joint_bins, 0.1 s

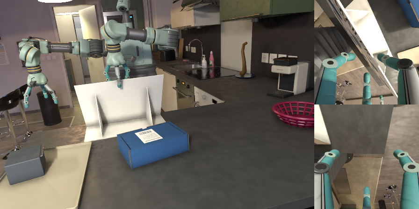R joints 118 72 -123 104 -115 105 -75, 409 -453 179, -8 -2 -100, -32 -95 4, 139, tips 0 -78 146, 67 39 147, -67 39 147. L joints 94 5 -79 80 -124 128 41, 471 -47 251, -17 -3 -99, 97 17 -17, 61, tips 0 38 147, 34 -19 147, -34 -19 147. Torso joints 477. Base. Camera 1532 100 451, -95 3 -30, 5 99 -9

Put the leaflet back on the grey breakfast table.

128 128 128 128 128 128 128 251 128 128 128 128 128 128 128 128 128 131 128 128 128 127 128 128 106 128 128 128 128 128 128 128 128 128 128 128 128 128
